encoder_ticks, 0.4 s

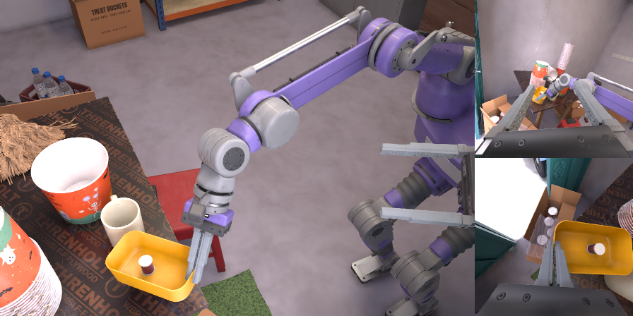R joints -12 53 82 17 49 143, 741 45 106, 44 35 -83, 64 -77 2, 2. L joints 24 -10 101 96 60 103, 487 183 380, 81 -58 -7, -52 -77 38, 80. Torso joints 156. Camera 849 448 851, -30 -61 -73, -89 45 -1
1915,2655,2977,2239,2608,3675,2,2325,1937,3202,3141,2735,3217,80,156

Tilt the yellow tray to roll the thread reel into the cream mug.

1953,2597,2942,2423,2565,3675,0,2325,1937,3202,3141,2734,3217,80,156
